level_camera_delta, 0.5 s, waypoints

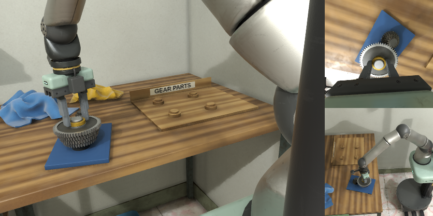R -233 264 654, 1 100 0, 71 -1 71, 40. Base. Camera 357, -2 35 93, 100 5 0

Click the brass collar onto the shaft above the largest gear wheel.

R500499501500500500514
